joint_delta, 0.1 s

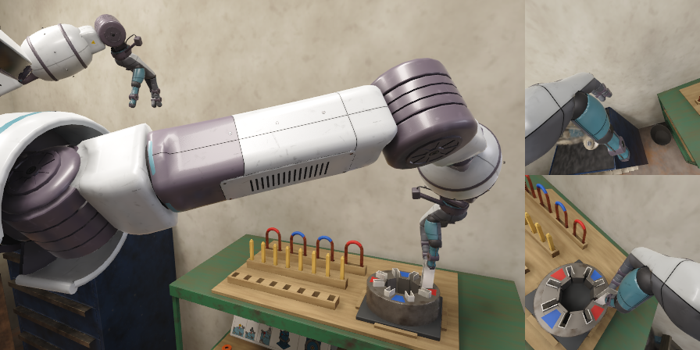R joints -35 113 17 67 139 -43 -33, 663 -751 153, -18 5 -98, 98 10 -17, 3, tips 22 40 153, 24 71 155, 9 56 78. L joints 129 41 -81 88 -100 90 -134, 772 180 591, 0 0 -100, -100 0 0, 119, tips 21 14 152, 30 -130 154, 6 -130 154. Torso joints 529. Base. Camera -310 -597 582, 93 30 -20, 30 -95 -3

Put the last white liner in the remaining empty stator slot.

R529481485531475532508497t501508498i501492497m500500500 L500499500498500499499500 B500500500
